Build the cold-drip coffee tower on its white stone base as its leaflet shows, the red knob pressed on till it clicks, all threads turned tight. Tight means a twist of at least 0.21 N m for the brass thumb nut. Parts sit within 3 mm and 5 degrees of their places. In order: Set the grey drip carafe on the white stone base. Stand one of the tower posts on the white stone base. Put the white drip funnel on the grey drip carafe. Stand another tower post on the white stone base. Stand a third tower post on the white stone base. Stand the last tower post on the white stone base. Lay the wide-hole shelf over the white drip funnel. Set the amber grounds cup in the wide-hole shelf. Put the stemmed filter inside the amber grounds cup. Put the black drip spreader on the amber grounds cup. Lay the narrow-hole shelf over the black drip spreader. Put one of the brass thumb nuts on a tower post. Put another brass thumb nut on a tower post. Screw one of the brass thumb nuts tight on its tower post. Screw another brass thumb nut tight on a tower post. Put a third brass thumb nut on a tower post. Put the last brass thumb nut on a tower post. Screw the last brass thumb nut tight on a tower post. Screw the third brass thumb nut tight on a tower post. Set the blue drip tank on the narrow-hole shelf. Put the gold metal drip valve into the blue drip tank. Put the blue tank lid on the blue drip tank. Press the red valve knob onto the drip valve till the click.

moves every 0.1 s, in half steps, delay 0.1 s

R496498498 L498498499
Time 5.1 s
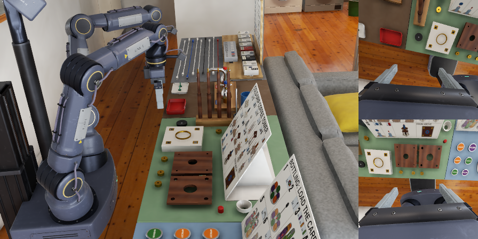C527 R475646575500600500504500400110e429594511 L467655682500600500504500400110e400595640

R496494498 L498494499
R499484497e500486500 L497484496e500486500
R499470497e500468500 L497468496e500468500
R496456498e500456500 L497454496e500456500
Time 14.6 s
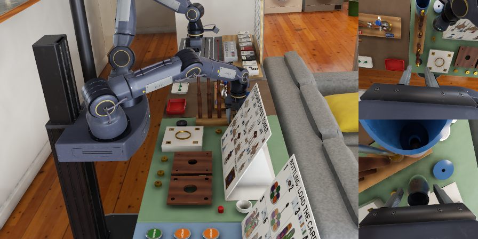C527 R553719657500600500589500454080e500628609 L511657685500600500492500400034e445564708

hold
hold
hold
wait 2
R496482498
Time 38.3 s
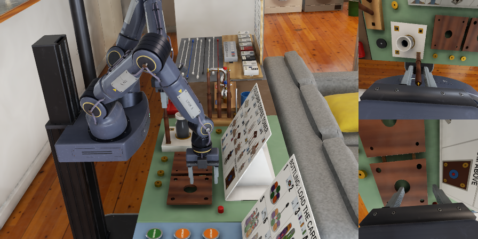C527 R508719552500600500600500492075e475590537 L475679634500600500489500401027e466566689

L497430501
L499416502
L500424504
L503438506500502500507
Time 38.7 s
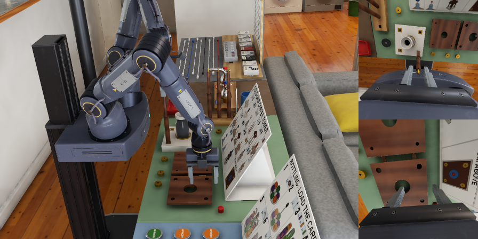C527 R508719552500600500600500492075e475590537 L475665634500600500490500401027e457563695

L516452520
L533466539500500500500
L551484565502498501500
L562496582
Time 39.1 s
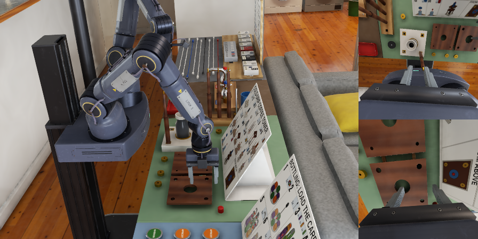C527 R508719552500600500600500492075e475590537 L480656639500600500489500401034e449562701

L569502591500498500500
L571504591
L574504593501498498500
L577502593
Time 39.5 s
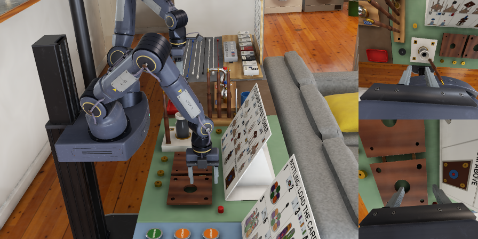C527 R508719552500600500600500492075e475590537 L494656657500600500490499400034e444562706

L580500587
L581498586
L582498579
L578500570501498498500
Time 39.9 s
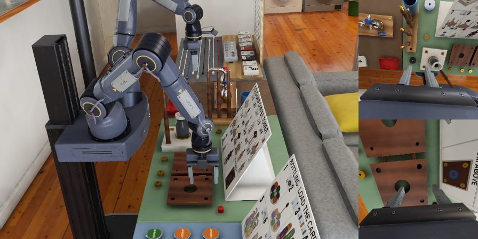C527 R508719552500600500600500492075e475590537 L511656676500600500491500400034e447563707

L564502554
L547504535
L522502514
hold
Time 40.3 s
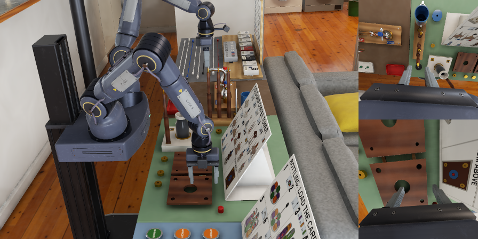C527 R508719552500600500600500492075e475590537 L523657685500600500492500400034e455566708

hold
L498500499500500500500
hold
L497502501
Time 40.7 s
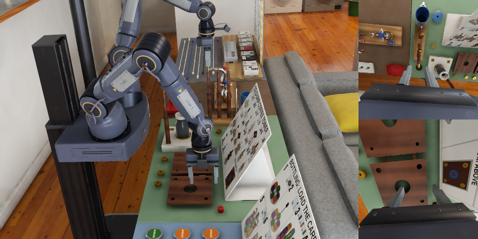C527 R508718552500600500600500492075e475590537 L523657685500600500492500400034e455566709

L498512499
L496528498
L496546498
L496560498e530516507
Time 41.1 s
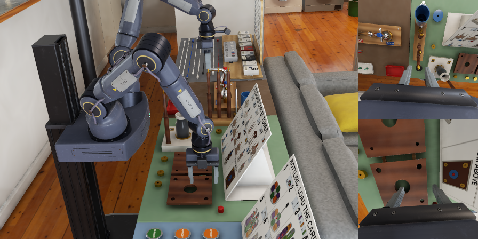C527 R508719552500600500600500492075e475590537 L523661685500600500492500400034e457567709

L498568499
L497570501
L497556501
L497540501
